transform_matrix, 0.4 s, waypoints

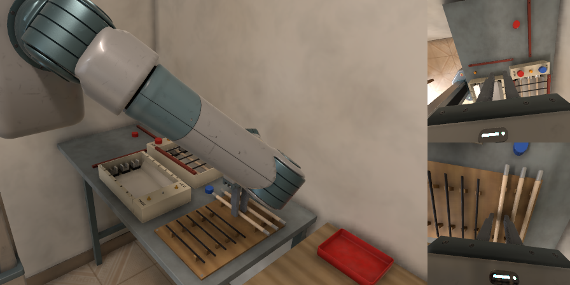R 560 -176 32, -1 0 -100, 100 0 -1, 30. L 478 419 220, 0 0 -100, 100 1 0, 25. Base. Camera -103 -767 725, 60 66 -45, 76 -65 5
right matrix: -0.005 1.000 -0.005 0.560 1.000 0.005 -0.004 -0.176 -0.004 -0.005 -1.000 0.032; gripper: 0.030
left matrix: -0.006 1.000 0.005 0.478 1.000 0.006 -0.004 0.419 -0.004 0.005 -1.000 0.220; gripper: 0.025
base: 0.000 0.000 0.000

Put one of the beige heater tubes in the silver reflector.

right matrix: -0.004 1.000 0.003 0.560 1.000 0.004 -0.003 -0.177 -0.003 0.003 -1.000 0.026; gripper: 0.009
left matrix: -0.006 1.000 0.004 0.478 1.000 0.006 -0.004 0.419 -0.004 0.004 -1.000 0.220
